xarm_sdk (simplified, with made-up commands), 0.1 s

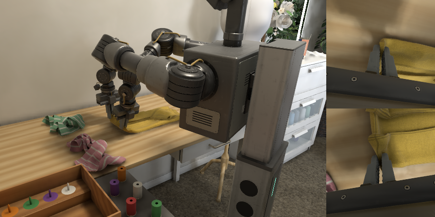R 490 76 827, 31 -11 -94, -22 -97 4, 7. L 612 37 828, -5 -3 -100, -29 -95 5, 6. Base. Camera -307 892 1392, 53 -75 -39, -81 -59 4
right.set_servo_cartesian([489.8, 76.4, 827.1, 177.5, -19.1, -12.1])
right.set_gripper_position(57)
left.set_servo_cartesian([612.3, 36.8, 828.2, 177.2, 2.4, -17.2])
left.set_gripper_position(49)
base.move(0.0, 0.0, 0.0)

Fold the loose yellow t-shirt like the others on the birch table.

right.set_servo_cartesian([485.4, 60.6, 853.9, 178.0, -19.0, -12.8])
right.set_gripper_position(32)
left.set_servo_cartesian([607.9, 22.0, 854.0, 177.2, 2.5, -17.2])
left.set_gripper_position(52)
